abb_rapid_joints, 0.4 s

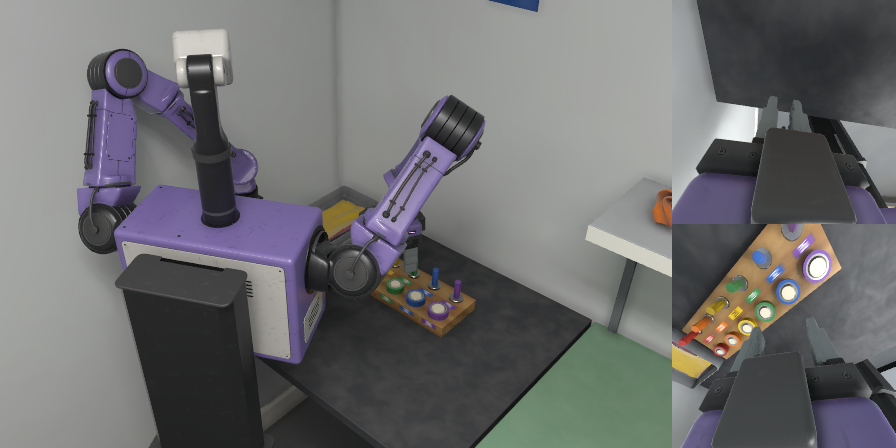R joints 155 28 8 127 116 47 -96, 409 -271 157, 2 -5 -100, -84 -54 1, 62. L joints 153 8 32 129 -25 -42 39, 361 100 168, 0 0 -100, -48 -88 0, 20. Torso joints 771. Base. Camera -874 -492 1159, 79 24 -57, 28 -96 -2
T_ROB_R: MoveAbsJ [155.5,27.5,7.6,126.8,115.8,46.9,-96.2], vmax, fine, tool0;
T_ROB_R: g_MoveTo 61.7;
T_ROB_L: MoveAbsJ [152.6,8.3,31.8,128.9,-25.2,-42.4,39.1], vmax, fine, tool0;
T_ROB_L: g_MoveTo 20.2;
Set_torso [770.8];
Set_base [0.0,0.0,0.0];

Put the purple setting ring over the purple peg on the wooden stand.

T_ROB_R: MoveAbsJ [154.4,29.3,15.2,123.7,118.0,54.1,-106.3], vmax, fine, tool0;
T_ROB_L: MoveAbsJ [152.6,8.2,31.8,128.9,-25.2,-42.4,39.1], vmax, fine, tool0;
